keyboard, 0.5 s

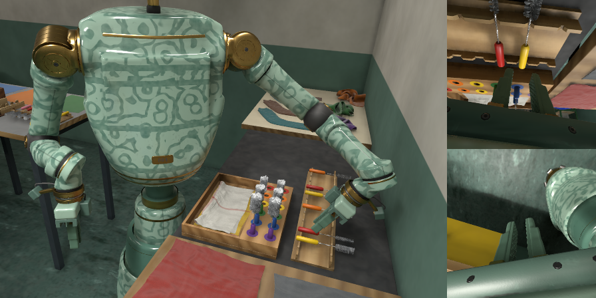R -352 600 671, 2 99 -13, -18 13 97, 15. L 283 563 727, -51 85 14, -40 -9 -91, 26. Base. Camera 646, 2 43 90, 100 -5 0

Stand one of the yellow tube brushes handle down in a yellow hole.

L> a1 f25 s3 i5 q4 j3
